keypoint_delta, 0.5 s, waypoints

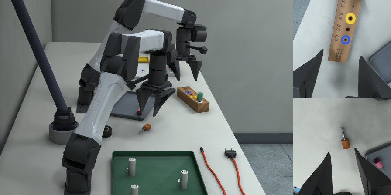R 29 666 1509, -2 100 -1, -84 -1 54, 50. L 186 656 1826, 1 97 -26, -92 -9 -39, 75. Camera 744, 1 38 93, 100 -4 0

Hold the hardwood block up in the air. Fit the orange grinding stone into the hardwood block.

R500500515503500505501500501 L500500500500500500500500499
